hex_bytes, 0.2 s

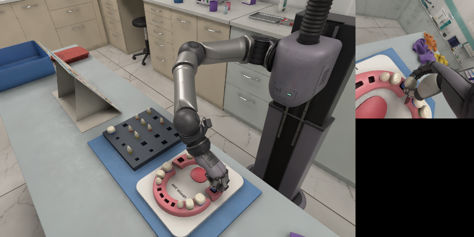R 78 567 392, 0 100 -1, 68 -1 -73, 25, tips 14 20 104, 20 57 105, 5 57 105, -9 36 47. Base. Camera 645, -3 64 77, 100 5 0

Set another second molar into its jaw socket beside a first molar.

7FF7FF848800800800E1F800800800800800800800800800800800800800800800
